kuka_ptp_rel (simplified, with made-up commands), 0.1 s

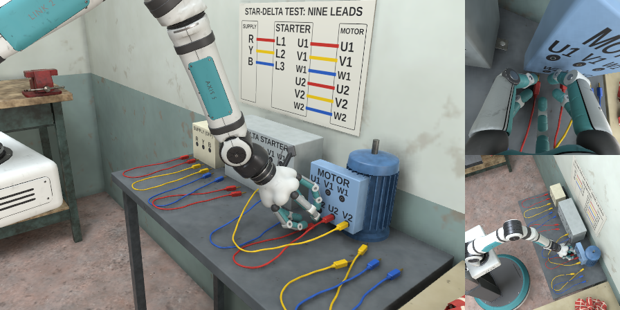R joints 19 49 109 28 -23 93, 657 -259 46, 57 -40 -72, -73 -65 -22, 37, tips 0 -27 146, 26 -8 147, 16 21 147, -15 22 146, -26 -9 147. Torso joints 718. Base. Camera -56 -674 493, 69 63 -35, 68 -74 0

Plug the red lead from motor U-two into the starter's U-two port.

PTP_REL {A1 0.15, A2 1.02, A3 -0.77, A4 -0.52, A5 -0.19, A6 0.41}
GRIP(37.3)
